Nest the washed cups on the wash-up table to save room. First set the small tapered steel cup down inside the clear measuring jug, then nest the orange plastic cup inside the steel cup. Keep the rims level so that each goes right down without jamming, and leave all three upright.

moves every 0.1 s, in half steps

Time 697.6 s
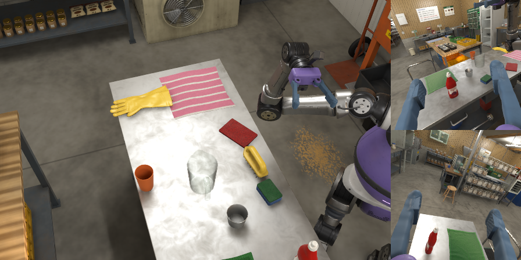C550 R587712452512507401401490487100e572787522 L696741397401507514513492599100e781810378

hold
R498500498
R493506493502502496500
R483514486509502493500e498498496
R475522475513504487500e497496492
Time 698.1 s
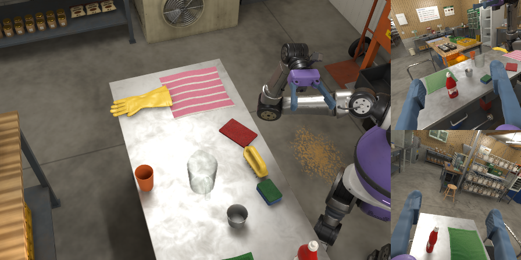C550 R585714450511510401401493488100e571787522 L696741397401507514513492599100e781810378

R465532466518506484500e497496492
R458544457524510480500e495494489
R451556452529512475500e495492489
R445568450533516473500e495492487
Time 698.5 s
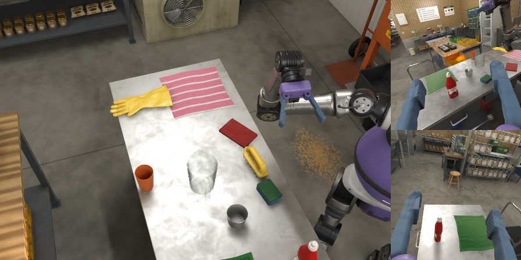C550 R576723441508525404401510495100e571785519 L696741397401507514513492599100e781810378

R441582447537518472500e496492485
R439594449541522470500e495490487
R438604455545526471500e494488483
R440610463547528473500e494488483
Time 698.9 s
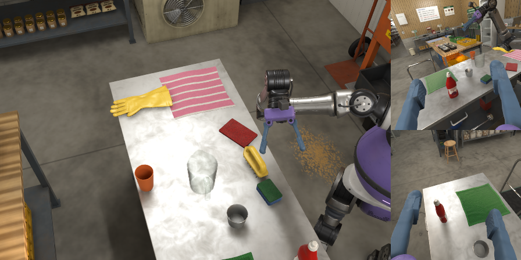C550 R562743430502553415406530517100e569784516 L696741397401507514513492599100e781810378

R443614472549530477500e495490487
R445618484550532479500e496488485
R448616496550534481500
R451610509548536485500
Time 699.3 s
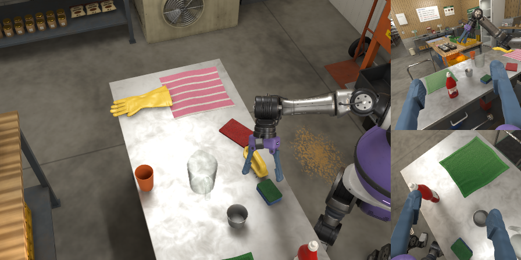C550 R550769426496581441420533550100e568781513 L696741397401507514513492599100e781810378

R456600517545534491500e497490492
R461588526543532495500e497490492
R465576530541530496500e497490492
R471564531534528498500e497492492
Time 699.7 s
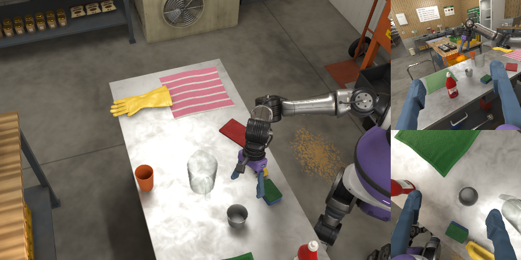C550 R541789432491596473437516576100e568779511 L696741397401507514513492599100e781810378

R475550527528522501500e498494496
R481538524522518500500e498494496
R488526519516512500500
R493514511510506501500
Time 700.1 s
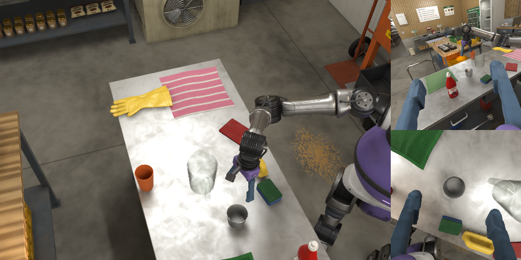C550 R537798436489599490448503585100e567778510 L696741397401507514513492599100e781810378

R498506504
hold
hold
R500500500
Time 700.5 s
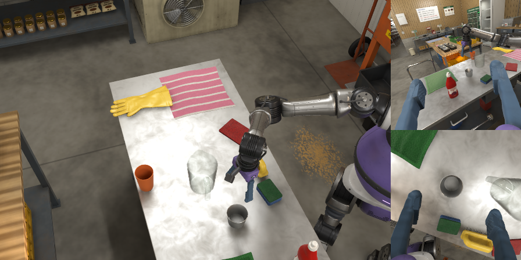C550 R537799437488599493449500586100e567779509 L696741397401507514513492599100e781810378

R500508500e500506502 L500508500e500508500
R500520500e500520500 L500522500e500522500
R500536500500502500500e500534500 L500536500e500536500
R500548500e500542502 L500546500e502546504
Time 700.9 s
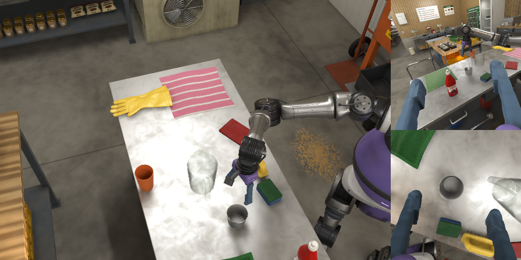C550 R537804437488599493450500586100e567783510 L696746397401507514513492599100e782815378

R500552500500500500500e502544504 L500552500e503552508
R500546500e500542502 L500546500e502546504
R500540500e500542500 L500542500e500542500
R500540500e500542500 L500540500e500540498
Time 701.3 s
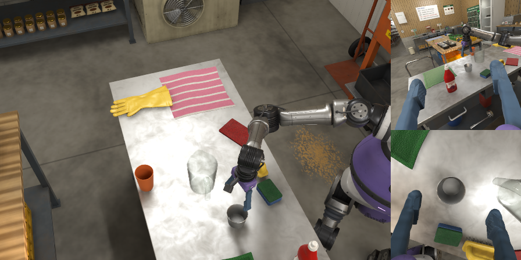C550 R536815437488599493450500586100e567792510 L696758397401507514513492599100e782826379

R500540500e500542500 L500542500e500540500
R500540500e500540500 L500540500e500540498
R500534500e500540498 L500534500e497534494
R500524500e498534496 L500522500e495522489
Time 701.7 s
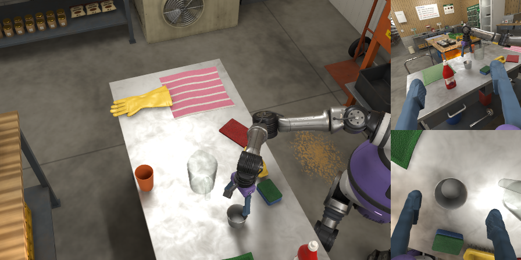C550 R537823438488599493450500586100e567801510 L696765397401507514513492599100e782834379

hold
L500502500
hold
R500502500
hold
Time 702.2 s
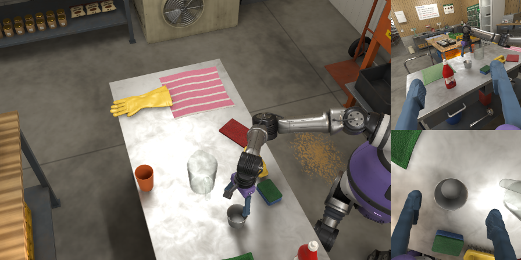C550 R537824437488599493450500586100e567803510 L696766397401507514513492599100e781835378

R500504500500500500460
R502510498500500500460
R502518498500500500460e499494508
R502522496500500500460e499492510
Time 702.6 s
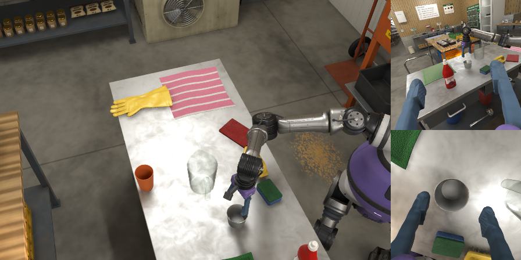C550 R537826437488599493450500586065e567803510 L696766397401507514513492599100e781835378

R504520496500500500460e501498510
R504522496500500500460
R502524496500500500466
R502528496
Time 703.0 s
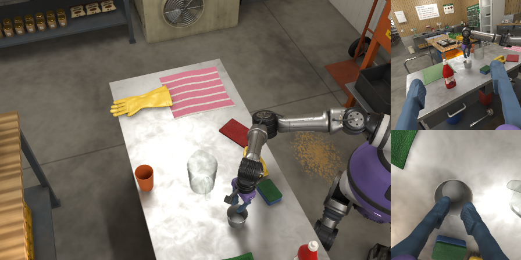C550 R538831436488599493450500586018e568803512 L696766397401507514513492599100e781835378

R504532496
R502540498
R500544500
R500542500
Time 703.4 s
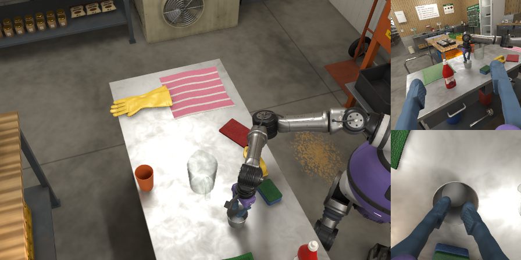C550 R538839436488599493450500586018e568805513 L696766397401507514513492599100e781835378

R500532500500500500533
R500518500
R500508500
hold
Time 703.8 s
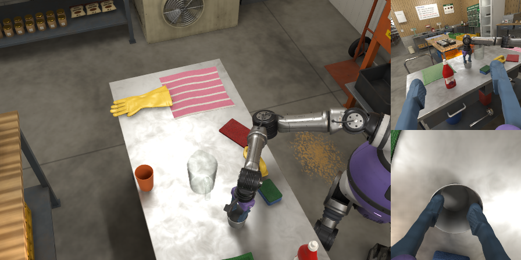C550 R538844436488599493450500586040e568806514 L696766397401507514513492599100e781835378

hold
hold
hold
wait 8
R500480500
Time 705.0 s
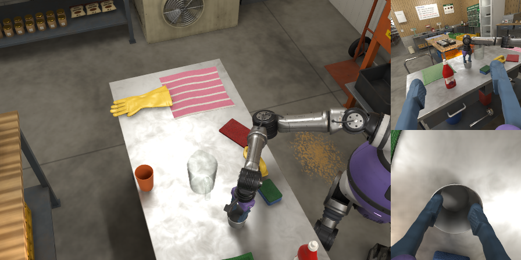C550 R538844436488599493450500586041e568806514 L696766397401507514513492599100e781835378

R500458502
R495432508500502500500
R488416515500504500500
R484406518500506500500
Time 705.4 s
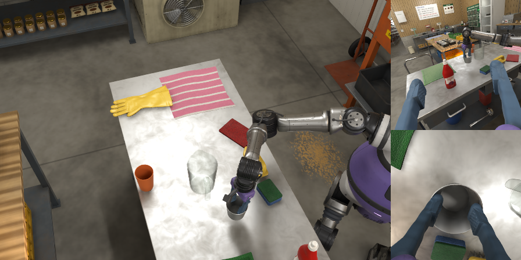C550 R537831437488599493451500587041e568803513 L696766397401507514513492599100e781835378

R482404520500506500500e493464489
R477410530500510500500e494448503
R467418543500514500500e497448514
R456434556500518500500e499462514
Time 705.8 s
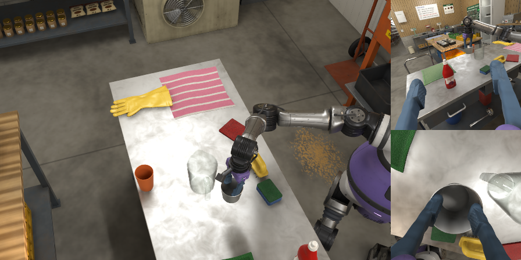C550 R530809446487599494459500591041e566793513 L696766397401507514513492599100e781835378

R445452564500524500500e500476516
R440470570500526500500e502482520
R442484570500526500500e502486522
R454492557502522502500
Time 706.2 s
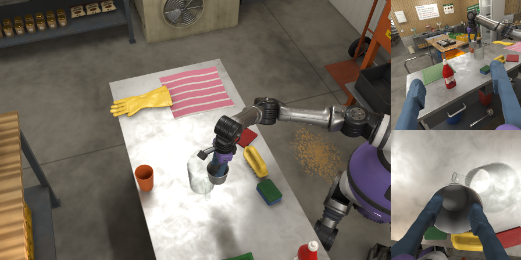C550 R518803461487599497478501597041e567789517 L696766397401507514513492599100e781835378

R467498541502516502500
R484500520
R495500506500502500500
R500500500
hold
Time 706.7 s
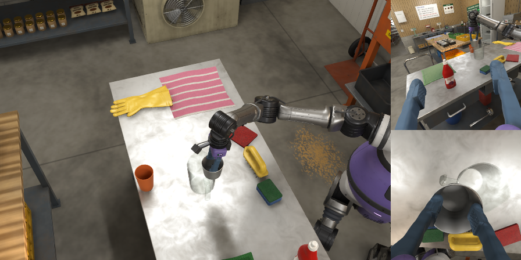C550 R514803465486599498483500598041e567788519 L696766397401507514513492599100e781835378

hold
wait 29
R486500517
R472502535
R458510550
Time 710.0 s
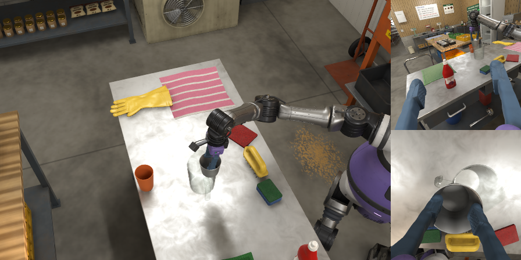C550 R512803468487599498483500598042e567788520 L696766397401507514513492599100e781835378

R454524555
R465550541
R484574522
R493584507
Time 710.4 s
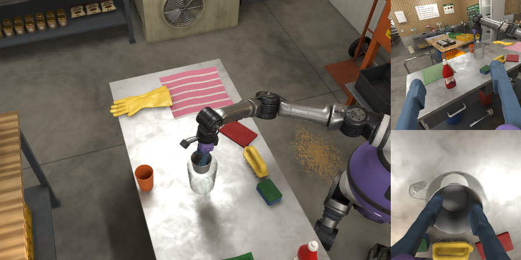C550 R504814477487599498482500598042e569789526 L696766397401507514513492599100e781835378

R498586502
R500586498
R502580500
R502568500
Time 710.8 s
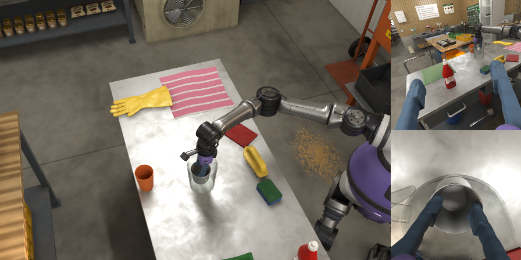C550 R504833477486599498482500598042e571790531 L696766397401507514514492599100e781835378

R500556502
R500542500
R500530500
R500516498
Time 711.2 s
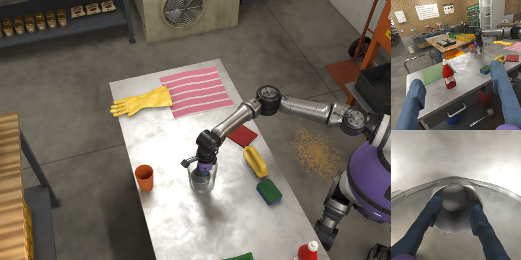C550 R504843477486599498483500598042e571790532 L696766397401507514513492599100e781835378

hold
R500502500
R500502500500500500490
R500502500500500500490
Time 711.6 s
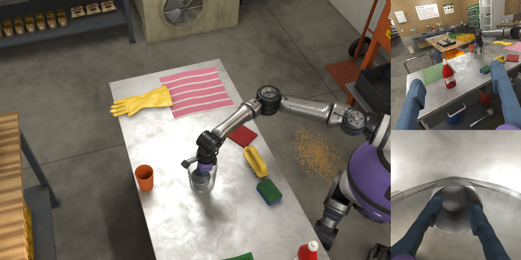C550 R504843477486599498483500598040e571790532 L696766397401507514513492599100e781835378

R500502500500500500490
R500500500500500500485
hold
hold
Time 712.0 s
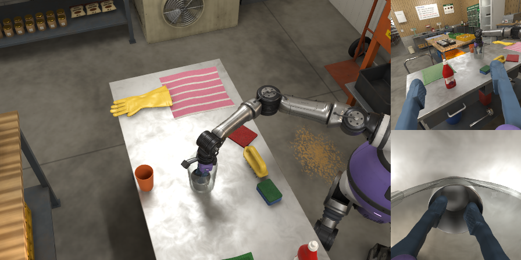C550 R504843477486599498483500598020e571790532 L696766397401507514513492599100e781835378

hold
hold
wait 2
R500478500
R500452500
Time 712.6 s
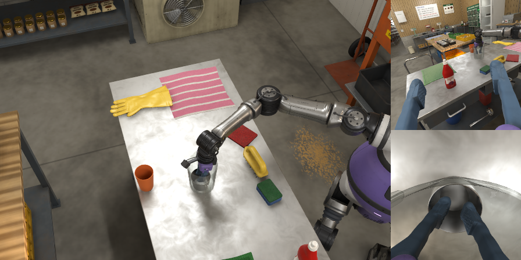C550 R504841477486599498483500598018e571790532 L696766397401507514513492599100e781835378

R500424500
R500406500
R498396500
R492398499500500504500
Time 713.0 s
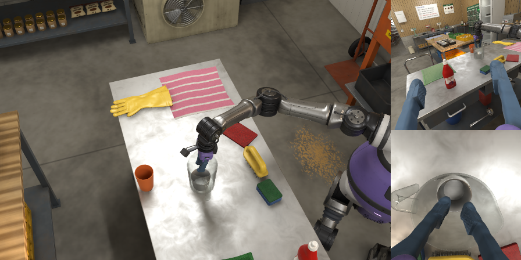C550 R504822477486599497483500598018e570789529 L696766397401507514513492599100e781835378

R468420499498500516500
R441450502495500528540
R427478502494498534540
R426492500494498538540
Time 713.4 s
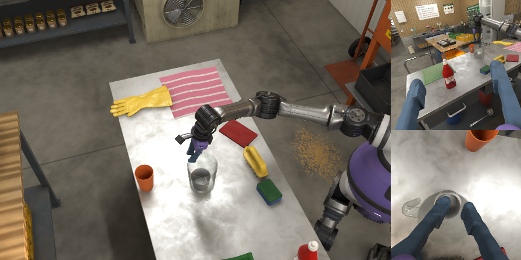C550 R495810477472596494482501598019e569789525 L696766397401507514513492599100e781835378

R424500500494500540540
R421502502494500540540
R419508501492498537534
R417514501492498537500
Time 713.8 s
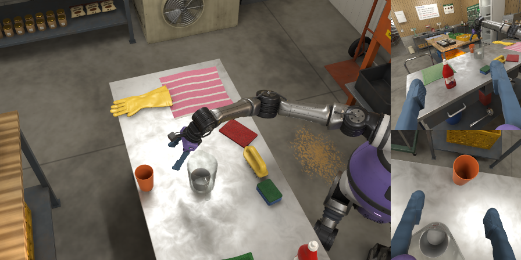C550 R476810477444582489481500598100e569790527 L696766397401507514513492599100e781835378

R411526503494498538500
R411536501494498536500
R430538500495500528500
R452532501496500518500e498508486
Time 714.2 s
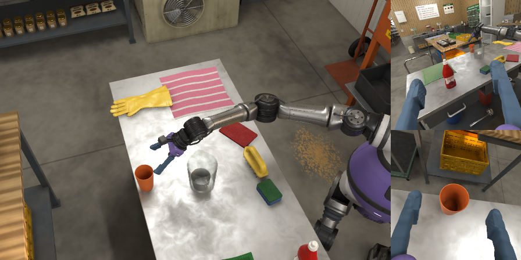C550 R460815478428568486480500598100e569793524 L696766397401507514513492599100e781835378

R476520501499500510500
R492506501
hold
hold
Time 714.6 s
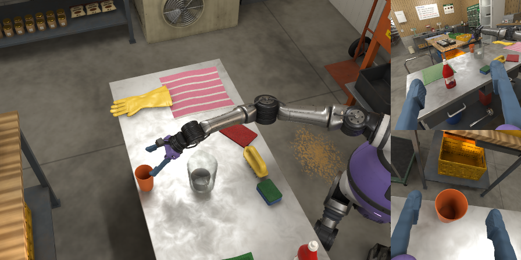C550 R455818478424563485481500598100e568793523 L696766397401507514513492599100e781835378

R494514497
R487530495
R481544492500498498500
R477552493
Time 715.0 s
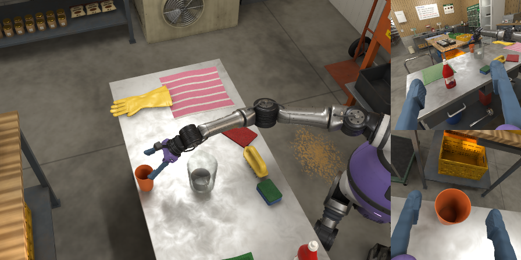C550 R453823477424563485480500598100e567795518 L696766397401507514513492599100e781835378

R476554495500500498500
R480550496
R484540496
R486528497500500500468
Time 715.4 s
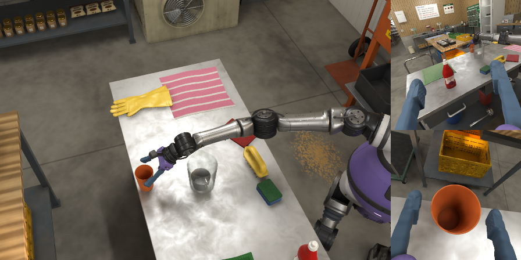C550 R448835476425565485480500598100e566798508 L696766397401507514513492599100e781835378

R492516497
R498508500
hold
hold
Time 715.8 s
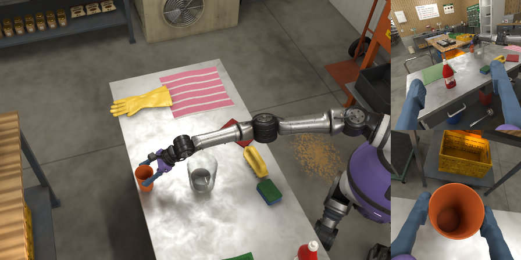C550 R447837476425564485480500598074e566799504 L696766397401507514513492599100e781835378

hold
hold
R500500500500500500492
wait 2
R500484500
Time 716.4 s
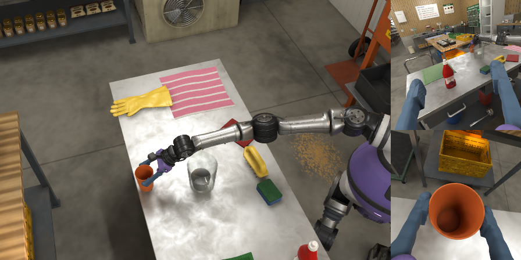C550 R447837476425565485480500598073e566799504 L696766397401507514513492599100e781835378

R501468506
R513466530
R525474553
R533486570
